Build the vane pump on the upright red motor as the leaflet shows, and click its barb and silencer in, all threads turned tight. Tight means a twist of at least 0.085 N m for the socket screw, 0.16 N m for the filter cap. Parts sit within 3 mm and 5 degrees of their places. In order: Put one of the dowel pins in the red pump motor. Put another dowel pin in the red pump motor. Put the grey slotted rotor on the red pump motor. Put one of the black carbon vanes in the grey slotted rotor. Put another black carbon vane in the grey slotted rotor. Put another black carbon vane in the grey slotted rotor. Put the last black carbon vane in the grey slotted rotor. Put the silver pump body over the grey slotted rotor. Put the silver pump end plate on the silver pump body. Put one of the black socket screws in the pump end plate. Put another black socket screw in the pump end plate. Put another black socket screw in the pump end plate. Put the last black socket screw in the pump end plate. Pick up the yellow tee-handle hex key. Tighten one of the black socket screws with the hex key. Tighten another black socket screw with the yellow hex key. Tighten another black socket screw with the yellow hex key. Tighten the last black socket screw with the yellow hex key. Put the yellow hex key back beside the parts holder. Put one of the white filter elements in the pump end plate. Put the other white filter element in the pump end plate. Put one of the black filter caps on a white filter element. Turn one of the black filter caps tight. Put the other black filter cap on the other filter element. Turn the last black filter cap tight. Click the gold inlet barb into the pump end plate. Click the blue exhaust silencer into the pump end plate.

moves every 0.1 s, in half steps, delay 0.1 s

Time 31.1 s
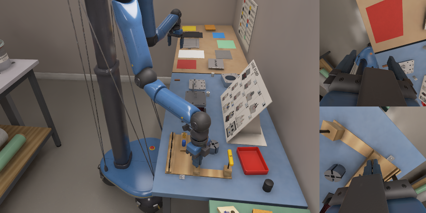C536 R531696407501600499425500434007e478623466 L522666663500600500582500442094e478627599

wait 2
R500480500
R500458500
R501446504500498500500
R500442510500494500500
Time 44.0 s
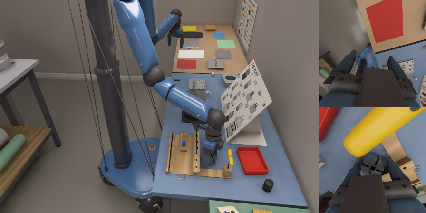C536 R549704421500600500444500417078e487621466 L522666663500600500582500442094e478627599

R500500500500500500460
hold
R500500500500500500460
R500498500500500500490
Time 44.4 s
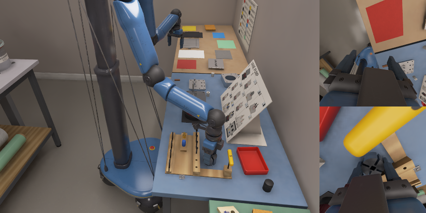C536 R549704421500600500444500417059e487621466 L522666663500600500582500442094e478627599

R500498500500500500490
R500498500500500500490
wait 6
R500496500
hold
hold
R500482500
R501468504
R503460518
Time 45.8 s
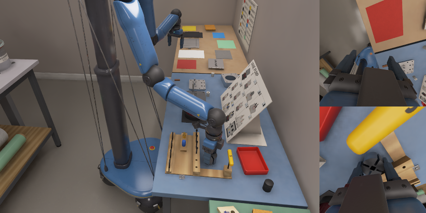C536 R549702421500600500444500417058e487621467 L522666662500600500582500442094e478627599

R507456537500502500500
R513450559500504500500
R519444576500504498500
R518442584500504500500
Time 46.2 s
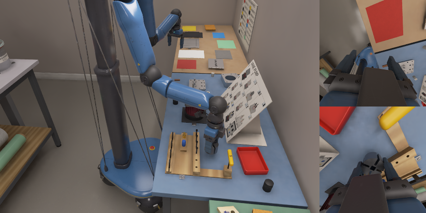C536 R551693431500600500443500418058e483623471 L522666662500600500582500442094e478627599

R519442586500504500500
R519442586500506498500
R519444586502506498500
R519442586502506500500
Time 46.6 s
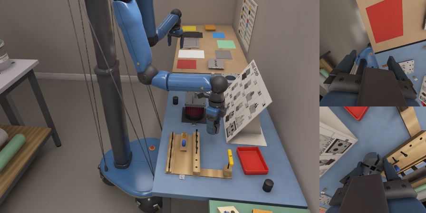C536 R555680450501600499439500420058e480625478 L522666663500600500582500442094e478627599

R517442586500506500500
R517440586
R516440584502504500500
R515442579502506500500
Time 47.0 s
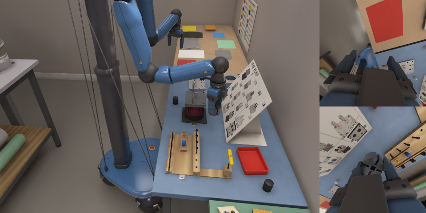C536 R559668469501600499437500423058e480625482 L522666662500600500582500442094e478627599

R514446571
R512456553500502498500
R507470535
R503484518
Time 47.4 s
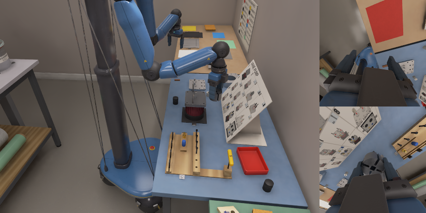C536 R562658483502600499435501424058e484624485 L522666663500600500582500442094e478627599

R501492504
hold
hold
hold
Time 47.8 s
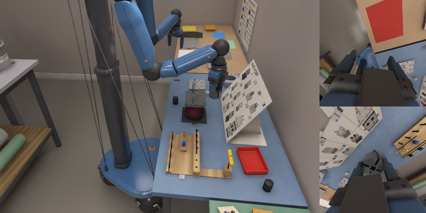C536 R562657484502600499434501424058e485624486 L522666662500600500582500442094e478627599

hold
B496500495
B485499482
B470498464
B458498450
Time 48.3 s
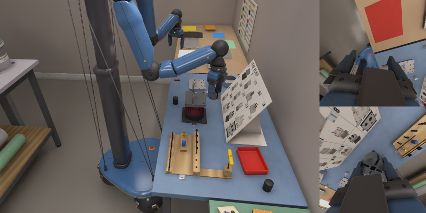C536 R559658482502600499433500426058e481624485 L523666661499600500580501441094e476627599

B452498443
B452498444
B459498451
B472499466
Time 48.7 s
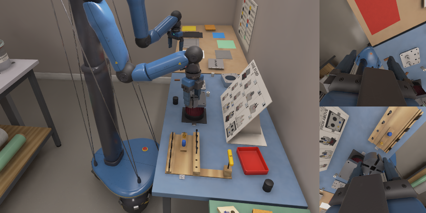C536 R526657466502600499421501438058e451624482 L520665648500600500569500428094e466627595

B488500484
hold
hold
hold
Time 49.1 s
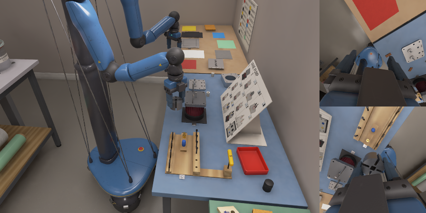C536 R513656463502600499418501443058e439624483 L519666645500600500565500424094e461627594

hold
hold
hold
hold
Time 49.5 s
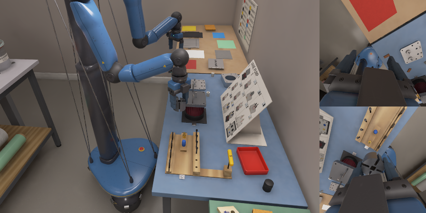C536 R515657462502600499418501443058e440624483 L521666644500600500565500424094e462627594

hold
hold
R515494515
R525488536500502498500
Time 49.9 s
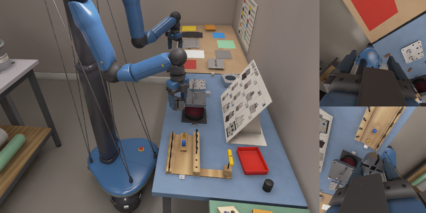C536 R514657462502600499418501443058e440624483 L520666645500600500565500424094e461627594

R538482558
R549480576500502500500
R557480587500504502500
R560486588500506502500
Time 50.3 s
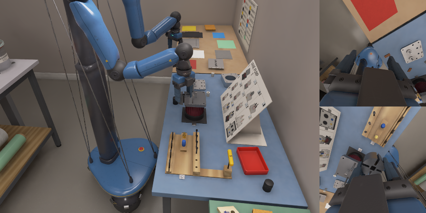C536 R523655474502600499417501444058e447622485 L520666644500600500565500424094e461627594

R558494591502504502500
R554500589502504502500
R547510585500504500500
R537520574
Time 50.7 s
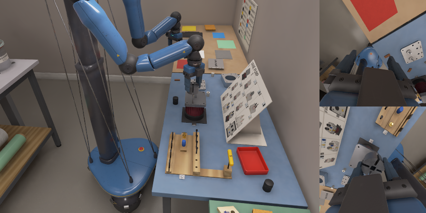C536 R536654494500600499415499448058e459617491 L521666645500600500565500424094e461627594

R522524549502502500500
R511522524
R503514507
R500504500
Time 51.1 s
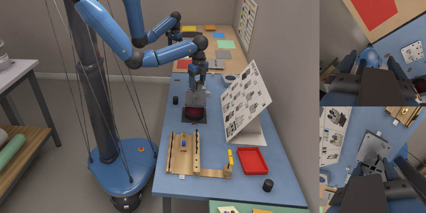C536 R542660506500600499414499449058e463614496 L520666645500600500565500424094e461627594

hold
hold
hold
hold
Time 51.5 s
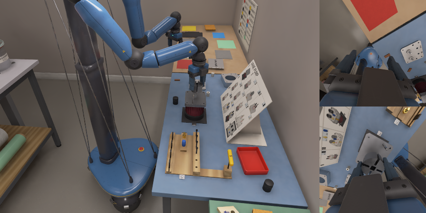C536 R542661506500600500414500449058e463614496 L520666644500600500565500424094e461627594

hold
hold
hold
R496496501
hold
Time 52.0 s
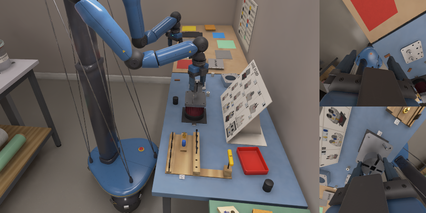C536 R542661506500600500414500449058e463614496 L520666645500600500565500424094e461627594

hold
R500494500
R500496500
R498500500
R494504503
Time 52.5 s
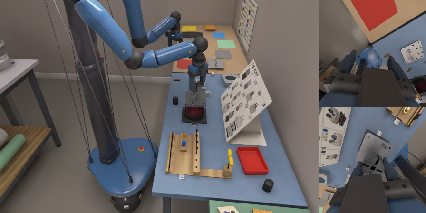C536 R542661506500600500414500449058e463614496 L520666645500600500565500424094e461627594

R496504503
R498502500
R498502500
R498506500
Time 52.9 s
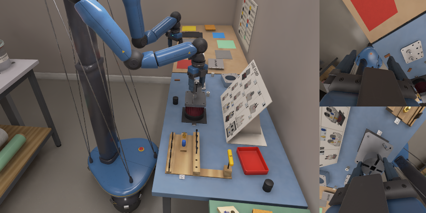C536 R541663506500600500414500449058e463614496 L520666645500600500565500424094e461627594

R498506500
R498506500
hold
hold
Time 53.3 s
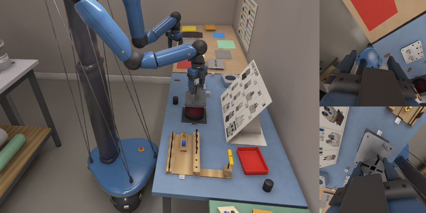C536 R541665506500600500414500449058e462614496 L520666645500600500565500424094e461627594

hold
R500508500
R500522500
R498528500
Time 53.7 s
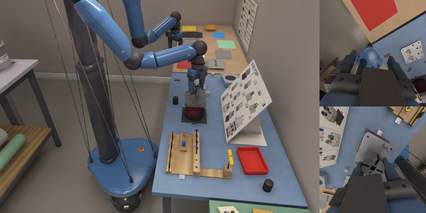C536 R541666507500600500414500449058e462614496 L520666645500600500565500424094e461627594

R498524500
R498514500
R500504500
R500500500
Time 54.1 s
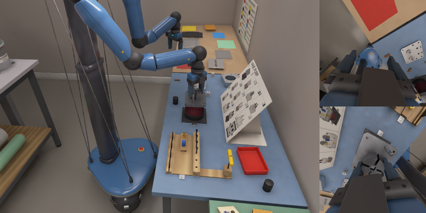C536 R541673506500600500414500449058e462615496 L520666645500600500565500424094e461627594

hold
hold
R498500500500500500510
hold
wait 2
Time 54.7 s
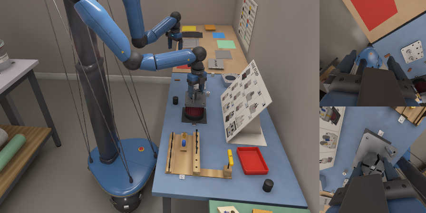C536 R541673506500600500414500449058e462615495 L520666645500600500565500424094e461627594

hold
hold
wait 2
R500480500
R500464500
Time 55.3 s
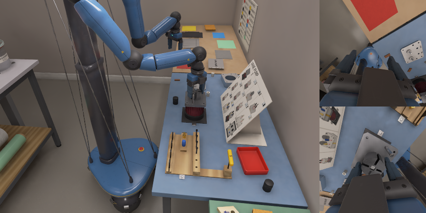C536 R541673507500600500414500449068e462615496 L520666645500600500565500424094e461627594

R498460498
R491460496500502500460
R471464489500506500460
R451472479500512500460
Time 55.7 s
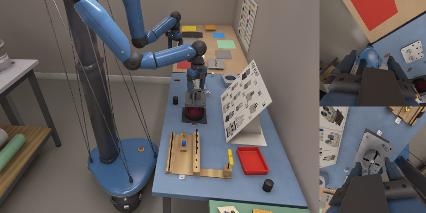C536 R540665506500600500414500449068e461615495 L520666645500600500565500424094e461627594

R432480466500516500460
R420488454498520500500
R420498444498526502500
R425510437500528502500
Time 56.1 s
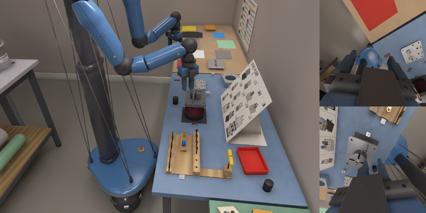C536 R526660499501600499408501460028e449621492 L520666645500600500565500424094e461627594

R434522431500528500500
R443532427500530500500
R457540425500530502500
R467548425498528502500
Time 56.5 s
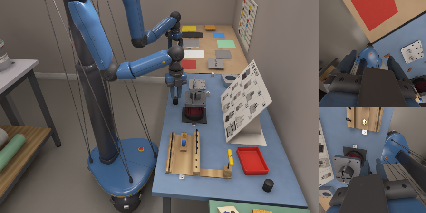C536 R511664484501600500402501482022e434626488 L520666645500600500565500424094e461627594

R477554425498526500500
R486558425498524500500
R497560431500522500500
R505556442500518500500
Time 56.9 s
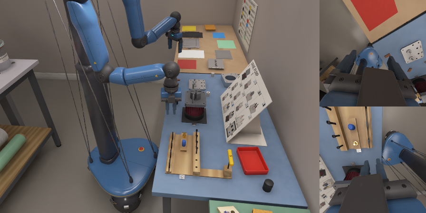C536 R506676467499600500400499502022e429626486 L520666645500600500565500424094e461627594

R507542460498510500500
R506528478498506498500
R504514491
R501504496
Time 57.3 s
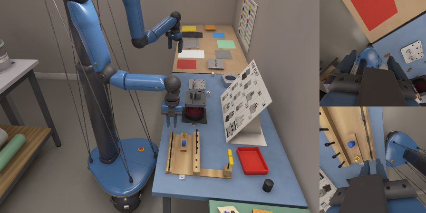C536 R507686458500600500401500512022e431626484 L520666645500600500565500424094e461627594

hold
hold
hold
R500510500
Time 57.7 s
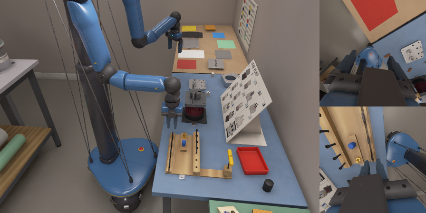C536 R507687457500600499401500512022e432626484 L520666645500600500565500424094e461627594

R500522502
R502536502
R502544500
R500538500
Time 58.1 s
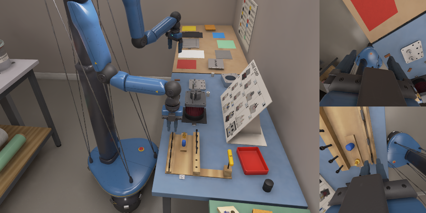C536 R507693457500600499401500512022e432626484 L520666645500600500565500424094e461627594

R500526500
R500512500
hold
hold
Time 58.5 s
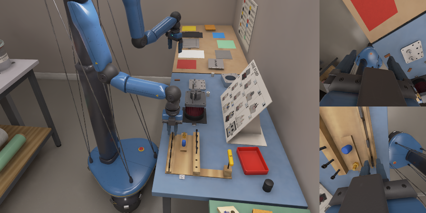C536 R507698457500600499401500512022e433626483 L520666645500600500565500424094e461627594

R500500500500498500484
hold
hold
hold
hold
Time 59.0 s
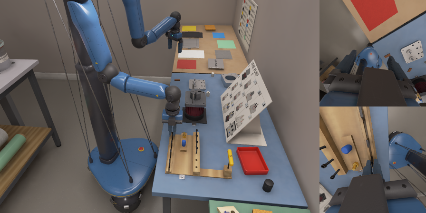C536 R507698457500600499401500511005e433626483 L520666645500600500565500424094e461627594

hold
hold
R500500500500500500496
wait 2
R500500500500500500508
hold
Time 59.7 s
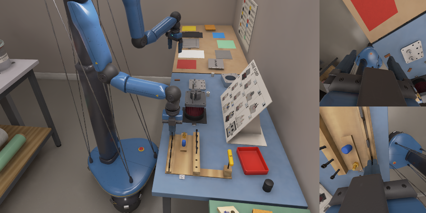C536 R508698457500600499401500511004e433626483 L520666645500600500565500424094e461627594

hold
hold
hold
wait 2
R500482500
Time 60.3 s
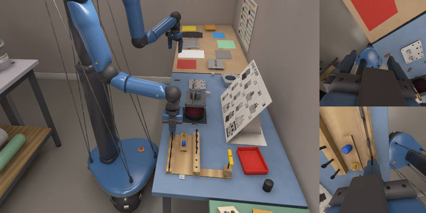C536 R508698457500600499401500511004e433626483 L520666645500600500565500424094e461627594

R500464500
R505462503500498500500
R512466508500494502500
R530462517500482502500
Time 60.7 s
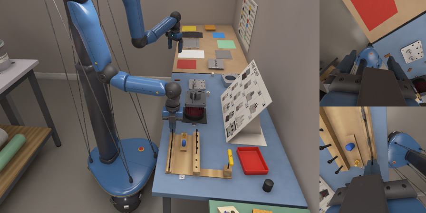C536 R508692457500600499401500511005e433626483 L520666645500600500565500424094e461627594

R550454525500470500500
R564448535502456500500
R568444544502446500500
R568444548500438500500
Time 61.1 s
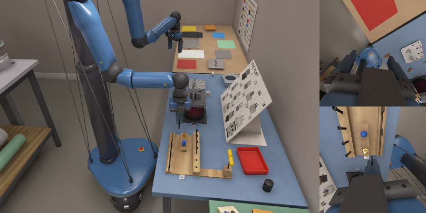C536 R518682463500600500401500488005e441624483 L520666645500600500565500424094e461627594

R567444550500434500500
R566444555500430500500
R562446559500428500500
R557450562502430500500
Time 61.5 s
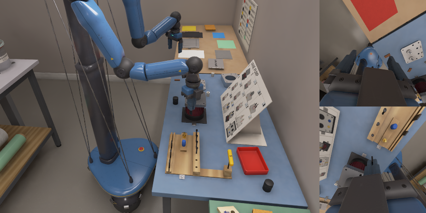C536 R533670474500600499419499441005e454619484 L520666645500600500565500424094e461627594

R554452567502432500500
R549454574500436500500
R542458580500442500500
R525470579500454500500
